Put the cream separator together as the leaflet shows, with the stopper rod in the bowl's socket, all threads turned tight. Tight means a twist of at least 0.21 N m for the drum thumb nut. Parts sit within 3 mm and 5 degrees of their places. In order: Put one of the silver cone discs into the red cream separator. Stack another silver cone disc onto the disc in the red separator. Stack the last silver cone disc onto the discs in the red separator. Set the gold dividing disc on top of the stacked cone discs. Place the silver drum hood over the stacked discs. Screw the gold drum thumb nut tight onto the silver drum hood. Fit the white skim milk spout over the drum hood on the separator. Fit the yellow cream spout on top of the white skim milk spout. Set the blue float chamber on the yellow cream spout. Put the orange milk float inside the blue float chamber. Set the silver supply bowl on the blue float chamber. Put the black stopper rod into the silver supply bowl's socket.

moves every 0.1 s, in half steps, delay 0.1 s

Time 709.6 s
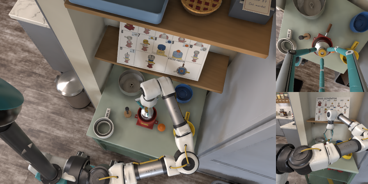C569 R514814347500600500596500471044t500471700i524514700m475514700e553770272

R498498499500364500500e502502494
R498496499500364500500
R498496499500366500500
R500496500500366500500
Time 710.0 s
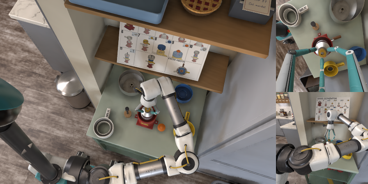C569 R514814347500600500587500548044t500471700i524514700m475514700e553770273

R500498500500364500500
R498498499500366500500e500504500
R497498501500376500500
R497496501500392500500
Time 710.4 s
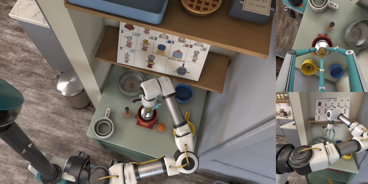C569 R515814347500600500528500596044t500471700i524514700m475514700e553771273

R497496501500428500500
R497498498500462500500
R497498498
hold
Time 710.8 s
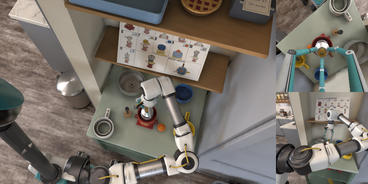C569 R514814347500600500487500599044t500471700i524514700m475514700e553771273

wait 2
Rt500505500i496497500m505497500
R498496499500502500500
Rt500505500i495497500m505497500
R497498498500504500500t500505500i495497500m505497500
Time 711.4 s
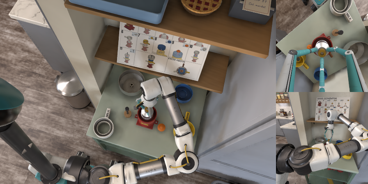C569 R514814347500600500487500599038t500474700i522513700m478513700e553771273

R497498498501506498500t500505500i495497500m505497500
R497498498501506498500t500505500i495497500m505497500
R498496499500508500500t500505500i499500500m501500500
R498498499500516500500t500504499i494497498m506497498
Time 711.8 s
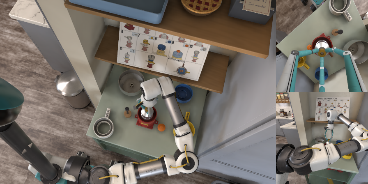C569 R514814347500600500489500599027t500481700i517510700m483510700e553771273

R497498498500542500500t500509496i486492494m514491494e499496497
R497498498500570500500t500515494i478488491m521487491
R497496498500598500500t500516494i477488491m521487491
R497496498500618500500
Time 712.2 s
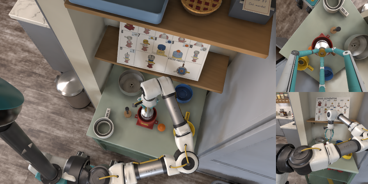C569 R515815347500600500511500599023t500482699i516509699m485509699e553771273

R495496497500628500500
R495496497500632500500e501498496
R495496497500632500500
R497496498500632500500
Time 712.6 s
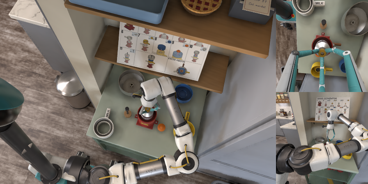C569 R514815347500600500573500568023t500483698i516509699m485509699e553771273

R495496497500634500500e501496491
R494496498500634500500
R494496498500634500500
R494496498500632500500
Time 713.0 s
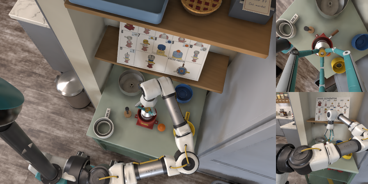C569 R514815347500600500600500497023t500483698i517509699m485509699e553770272

R496496499500632500500
R496496499500634500500e501496496
R496496499500634500500i477489491
R496496499500634500500
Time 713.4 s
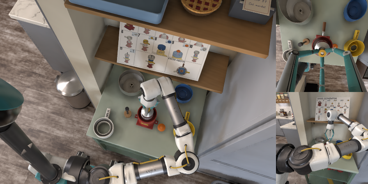C569 R514815347500600500569500428023t500483698i517509699m485509699e553770272

R496496499500632500500
R496496499500632500500
R496496499500634500500e501496496
R496496499500634500500
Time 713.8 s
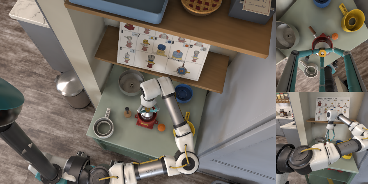C569 R514815348500600500508500400023t500483698i517509699m485509699e553769272

R496496499500634500500i476490491m519488492
R496496499500634500500
R496496499500634500500
R497496498500632500500e501498496
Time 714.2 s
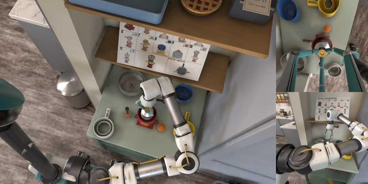C569 R514815348500600500435500424023t500483698i517509699m485509699e553769272

R497496498500632500500
R497496498500632500500
R497496498500634500500
R497496498500632500500e501498496
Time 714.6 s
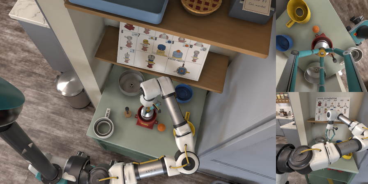C569 R514815348500600500400500501023t500482698i516509699m485508699e553768272

R497496498500622500500
R497496498500606500500m521490492
R497496498500572500500
R496496499500538500500
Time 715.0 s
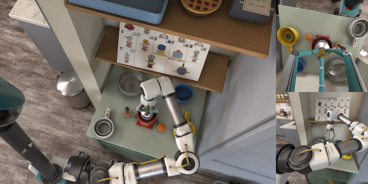C569 R514815348500600500426500567023t500482698i516509699m484508699e553768272

hold
hold
hold
hold
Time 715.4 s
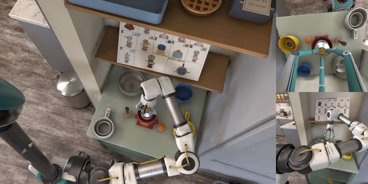C569 R515815348500600500438500579023t500482698i516509699m485508699e553768272

R496496499500502500500t500508498i488495496m511495497
R496496499500498500500t500501500i500500501m500500501
R496496499500470500500t500499500i501500500m499500500
R496496499501434498500t500499499i501501499m499500499e501498496
R496498499501400498500t500499499i502501499m499501499
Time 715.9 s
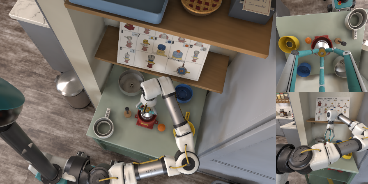C569 R514815348500600500436500577026t500480699i517510700m483509700e553768272

R496496499500380500500t500498500i502501500m498502500
R496498499500370500500t500492500i507504500m493505500
R497498501500366500500t500491501
R497498498500364500500t500495501m496503500e502502494
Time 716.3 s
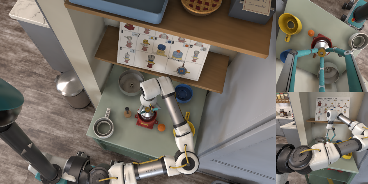C569 R514815348500600500403500523035t500476699i520512699m479511699e552768272

R497498498500364500500t500500501
R497496498500364500500
R497498498500366500500t500501500
R497498498500366500500
